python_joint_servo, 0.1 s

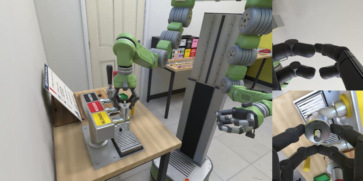R joints -12 43 6 66 113 157 163, 628 -83 245, 0 0 -100, 78 -63 0, 34, tips 18 -25 146, 18 25 146, -18 5 139, -18 -5 139. L joints 40 -12 1 119 93 -78 -153, 522 280 285, 92 -36 -16, 40 85 35, 0, tips 0 0 147, 18 -11 108, -18 -11 108, -18 11 108. Torso joints 834. Base. Camera 1010 352 605, -64 -62 -45, -71 70 4
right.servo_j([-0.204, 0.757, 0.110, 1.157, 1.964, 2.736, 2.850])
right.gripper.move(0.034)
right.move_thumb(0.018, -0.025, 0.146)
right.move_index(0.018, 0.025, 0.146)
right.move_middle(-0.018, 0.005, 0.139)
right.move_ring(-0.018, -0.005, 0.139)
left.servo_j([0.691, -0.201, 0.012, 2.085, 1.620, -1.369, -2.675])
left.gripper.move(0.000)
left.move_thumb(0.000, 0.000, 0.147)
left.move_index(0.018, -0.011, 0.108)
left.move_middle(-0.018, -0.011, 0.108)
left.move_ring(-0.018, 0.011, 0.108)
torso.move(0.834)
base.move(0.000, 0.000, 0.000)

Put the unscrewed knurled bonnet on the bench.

right.servo_j([-0.202, 0.760, 0.118, 1.140, 1.984, 2.712, 2.746])
right.gripper.move(0.020)
right.move_thumb(0.018, -0.008, 0.141)
right.move_index(0.018, 0.002, 0.139)
right.move_middle(-0.018, 0.004, 0.140)
right.move_ring(-0.018, -0.004, 0.140)
left.move_index(0.018, -0.012, 0.109)
left.move_middle(-0.018, -0.012, 0.108)
left.move_ring(-0.018, 0.011, 0.109)
